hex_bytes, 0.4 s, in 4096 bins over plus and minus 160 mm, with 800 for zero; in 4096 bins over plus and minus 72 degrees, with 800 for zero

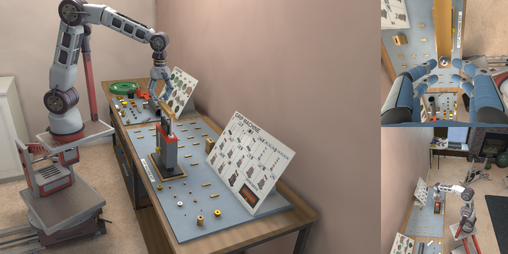R -125 449 1220, 0 100 0, -92 0 -38, 29, tips 18 -22 146, 18 23 147, -18 22 146, -18 -22 146. Base. Camera 798, 2 44 90, 100 -4 0

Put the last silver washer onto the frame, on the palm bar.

B068536D2800800800BC08007D780180081C7FF8008188018007D97FF800800800
